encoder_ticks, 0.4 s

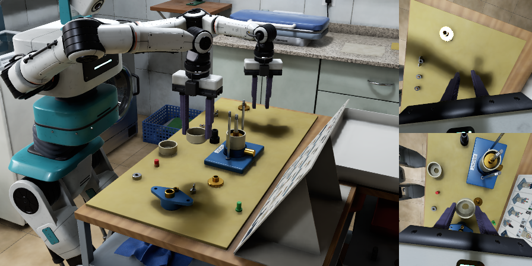R joints 121 19 -115 84 -59 81 -31, 490 -89 155, -1 0 -100, 100 -6 -1, 58. L joints 99 46 -99 67 -83 90 -49, 566 361 80, 0 0 -100, 94 34 0, 35. Torso joints 320. Base. Camera 915 -1215 713, -31 85 -42, 94 35 1
3426,2266,738,3005,1379,2970,1697,58,3172,2568,923,2809,1100,3074,1490,35,320,0,0,2048

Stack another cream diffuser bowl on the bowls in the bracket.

3416,2125,760,2693,1423,3098,1691,48,3172,2568,923,2809,1100,3074,1489,35,320,0,0,2048
